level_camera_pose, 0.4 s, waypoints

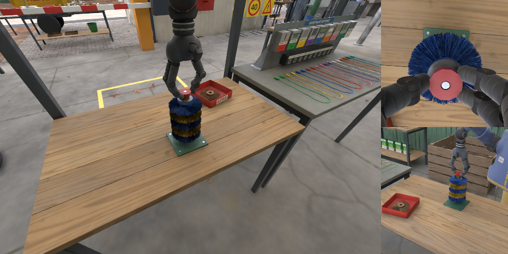R -19 277 492, 0 100 -1, -89 0 -47, 32, tips 0 -29 176, 15 25 177, -15 26 177. Camera 535, 0 68 73, 100 0 0
R495569373500600499411500453032t500500500i500500500m500500500

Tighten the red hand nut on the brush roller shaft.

R495569373500600500403500524018t500524491i500483495m500483495
